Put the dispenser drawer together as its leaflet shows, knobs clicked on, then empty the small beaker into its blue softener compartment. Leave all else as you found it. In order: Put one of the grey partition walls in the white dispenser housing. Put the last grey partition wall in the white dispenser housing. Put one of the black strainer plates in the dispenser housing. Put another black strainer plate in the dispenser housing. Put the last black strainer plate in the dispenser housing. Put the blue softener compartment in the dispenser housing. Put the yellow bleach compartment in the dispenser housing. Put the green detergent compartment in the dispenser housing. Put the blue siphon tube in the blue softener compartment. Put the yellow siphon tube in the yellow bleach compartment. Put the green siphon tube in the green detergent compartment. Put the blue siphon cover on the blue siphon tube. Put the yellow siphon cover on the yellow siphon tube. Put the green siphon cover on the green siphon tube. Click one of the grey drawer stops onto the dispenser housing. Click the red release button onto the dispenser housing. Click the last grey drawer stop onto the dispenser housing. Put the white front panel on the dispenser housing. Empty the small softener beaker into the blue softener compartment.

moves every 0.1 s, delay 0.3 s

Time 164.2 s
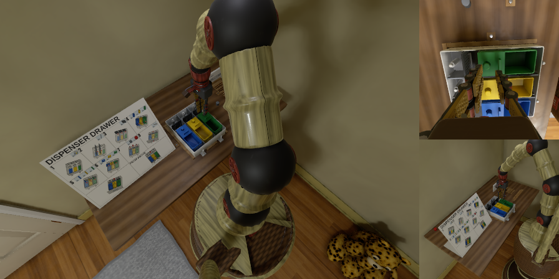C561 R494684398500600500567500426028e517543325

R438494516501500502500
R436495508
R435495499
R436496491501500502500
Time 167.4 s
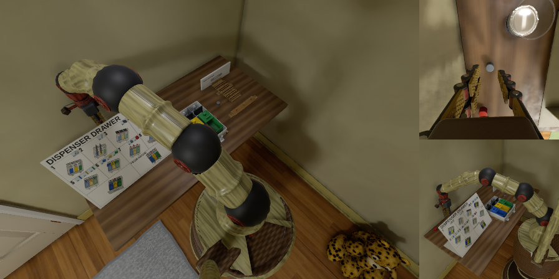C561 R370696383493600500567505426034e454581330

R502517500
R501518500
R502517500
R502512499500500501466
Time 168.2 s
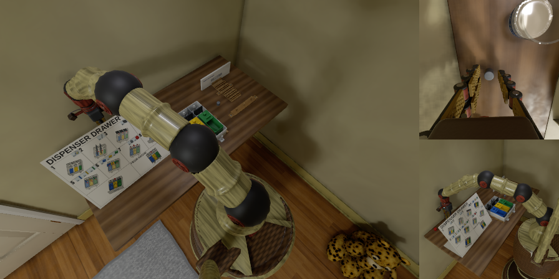C561 R371707383493600500567505426034e453586331

hold
hold
hold
hold
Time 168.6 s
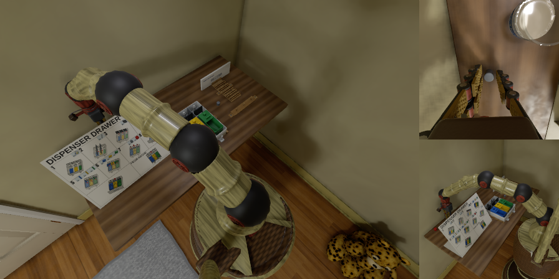C561 R371707383493600500567505426023e453587331

hold
R502489500
R504480501
R511472506501499500500
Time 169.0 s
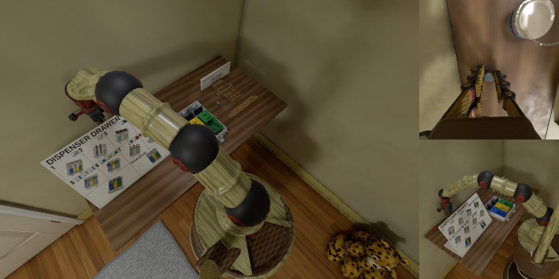C561 R371707383493600500567505426018e453587331

R521469512500498499500
R530463520500497499500
R538458525500496500500
R543454527500496500500
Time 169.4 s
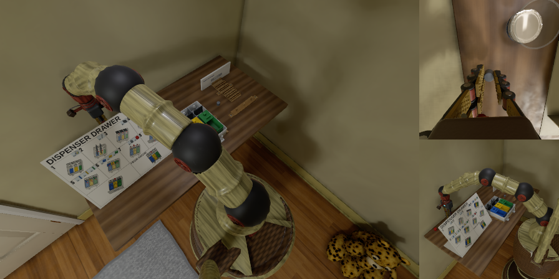C561 R374699385493600501568506427018e455582331

R545452528500495499500
R547453528501493498500
R549458526501490498500
R554467520502484499500
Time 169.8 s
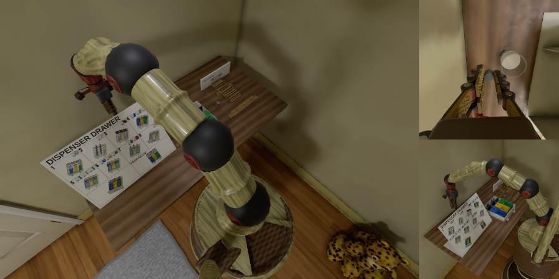C561 R389682395492600501572506431018e466570332

R558478512503477499500
R561492501505468499500
R562505493506461499500
R560519485507457499500
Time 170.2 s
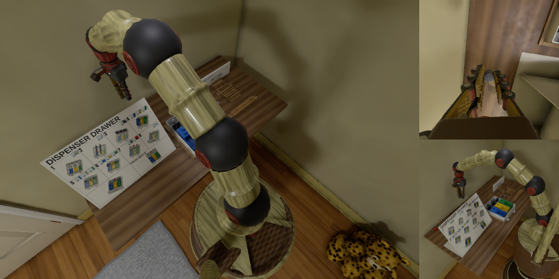C561 R410666405493600502584507446018e480559332

R557527480507455500500
R554530477507455500500
R550529478506457500500
R542525481505464499500
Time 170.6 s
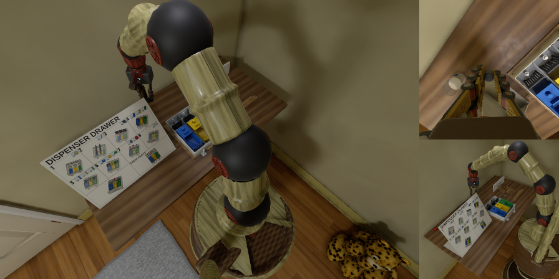C561 R435671402491599508600509501018e494548326

R533520485505471499500
R521515490503481499500
R513511494501490499500
R505505497500496500500
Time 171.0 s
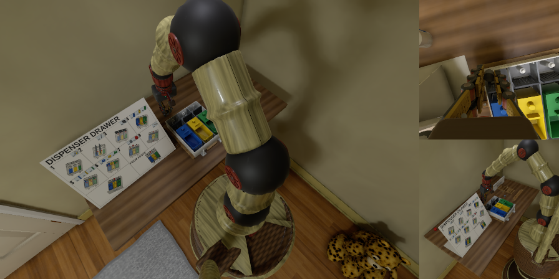C561 R454683394485598510583507556018e504545321

R502501498
hold
hold
hold
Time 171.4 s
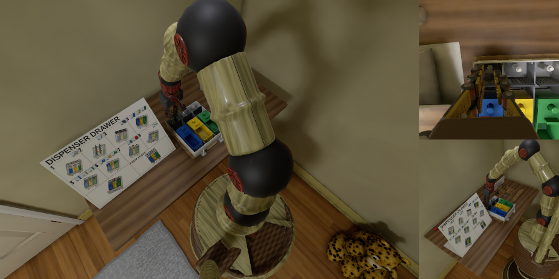C561 R459688391484598510574505567018e506545321

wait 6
R500499499
hold
R500499499
hold
hold
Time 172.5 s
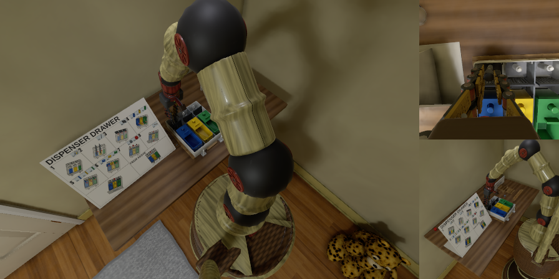C561 R459688391484598510574505567018e507545321

R501505499
R501511498
R501511498
R501505499501499500500
R501502499
